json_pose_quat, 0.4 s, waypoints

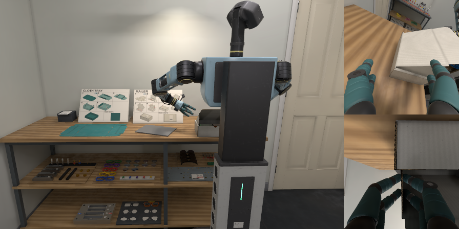R 436 -119 110, 90 0 -44, 0 100 -1, 0, tips 18 -6 130, 19 7 130, -19 7 131, -19 -6 131. L 550 145 140, -10 -85 -51, -93 -11 36, 112, tips 18 66 131, 19 -66 131, -19 -66 131, -19 66 131. Base. Camera -988 344 514, 97 -4 -25, -4 -100 1
{"right": {"position": [0.436, -0.119, 0.110], "rotation": [0.531, -0.005, 0.847, -0.005], "gripper": 0.000, "thumb": [0.018, -0.006, 0.130], "index": [0.019, 0.007, 0.130], "middle": [-0.019, 0.007, 0.131], "ring": [-0.019, -0.006, 0.131]}, "left": {"position": [0.550, 0.145, 0.140], "rotation": [0.432, 0.704, -0.509, 0.241], "gripper": 0.112, "thumb": [0.018, 0.066, 0.131], "index": [0.019, -0.066, 0.131], "middle": [-0.019, -0.066, 0.131], "ring": [-0.019, 0.066, 0.131]}, "base": [0.000, 0.000, 0.000]}

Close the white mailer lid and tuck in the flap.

{"right": {"rotation": [0.530, -0.004, 0.848, -0.004], "thumb": [0.018, 0.007, 0.124], "index": [0.019, -0.012, 0.119], "middle": [-0.019, -0.014, 0.118], "ring": [-0.019, 0.015, 0.118]}, "left": {"position": [0.553, 0.063, 0.137], "rotation": [0.552, 0.737, -0.329, 0.208]}}
